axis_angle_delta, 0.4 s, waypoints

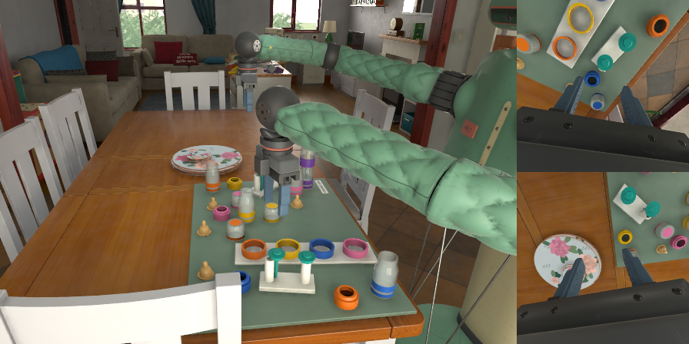R 748 -429 1067, 0 0 -100, -1 100 0, 58. L 784 174 1003, 0 0 -100, -26 97 1, 58. Base. Camera 958 871 1393, -17 -90 -40, -98 18 1

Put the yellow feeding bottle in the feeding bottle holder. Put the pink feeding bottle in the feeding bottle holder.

right position: -7.6 8.7 -8.1; rotation: -0.06 -0.09 0.99 1.1; gripper: 5.8
left position: 0.8 -13.2 -3.9; rotation: -0.01 0.00 1.00 26.8
base: 0.0 0.0 0.1
